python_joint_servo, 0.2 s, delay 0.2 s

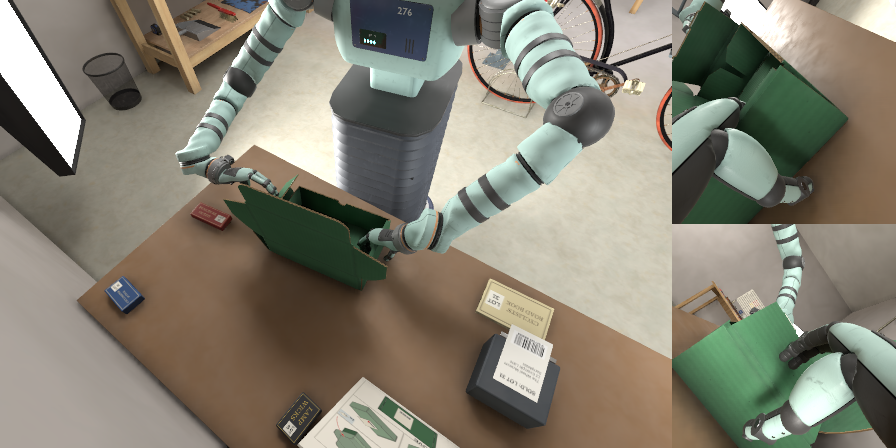R joints 29 37 -17 76 149 -89 -73, 475 -163 82, 14 70 -70, -12 71 69, 65, tips 13 0 105, 17 77 106, 3 78 105. L joints 87 53 -115 89 -27 27 75, 474 136 14, 8 -6 -99, 3 100 -6, 35, tips 13 -16 104, 18 -63 105, 4 -64 106. Torso joints 247. Base. Camera 878 252 761, -49 -27 -83, -42 90 -5
right.servo_j([0.501, 0.652, -0.298, 1.334, 2.604, -1.550, -1.272])
right.gripper.move(0.065)
right.move_thumb(0.013, 0.000, 0.105)
right.move_index(0.017, 0.077, 0.106)
right.move_middle(0.003, 0.078, 0.105)
left.servo_j([1.511, 0.917, -2.001, 1.552, -0.475, 0.470, 1.304])
left.gripper.move(0.035)
left.move_thumb(0.013, -0.016, 0.104)
left.move_index(0.018, -0.063, 0.105)
left.move_middle(0.004, -0.064, 0.106)
torso.move(0.247)
base.move(0.000, 0.000, 0.000)

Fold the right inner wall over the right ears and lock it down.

right.servo_j([0.503, 0.552, -0.339, 1.419, 2.469, -1.407, -1.252])
right.gripper.move(0.037)
right.move_thumb(0.014, 0.019, 0.105)
right.move_index(0.017, 0.066, 0.106)
right.move_middle(0.003, 0.071, 0.105)
left.servo_j([1.498, 0.904, -2.004, 1.535, -0.477, 0.462, 1.302])
left.gripper.move(0.038)
left.move_thumb(0.013, -0.015, 0.104)
left.move_index(0.018, -0.068, 0.106)
